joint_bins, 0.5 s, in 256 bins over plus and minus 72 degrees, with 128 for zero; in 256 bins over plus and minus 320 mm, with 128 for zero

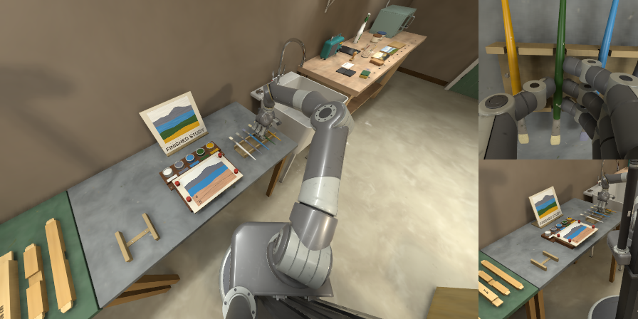R joints 25 66 51 66 -69 83 -133, 745 24 47, -5 6 -100, -67 74 7, 5, tips 0 -15 175, 30 13 178, 0 14 177, -30 14 178. Torso joints 768. Base. Camera 14 158 778, 58 1 -81, 2 -100 0

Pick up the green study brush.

119 124 127 119 137 157 124 0 128 127 129 128 129 128 128 129 128 128 129 128 128 128 128 128
